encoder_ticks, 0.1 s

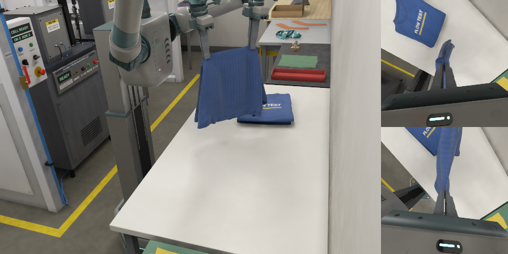R joints 151 34 -117 133 -48 65 38, 375 -119 1254, 8 7 -99, 68 -74 0, 4. L joints 108 20 -79 96 -66 101 -57, 534 28 1255, -8 -7 -99, 68 -73 0, 7. Torso joints 771. Base. Camera 795 -1426 1687, -32 81 -49, 94 33 -7
3764,2429,722,3563,1501,2788,2479,4,3274,2278,1147,3137,1299,3202,1404,7,771,0,0,2048

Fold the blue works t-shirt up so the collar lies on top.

3732,2458,715,3528,1476,2822,2401,0,3277,2265,1136,3105,1289,3201,1427,7,771,0,0,2048
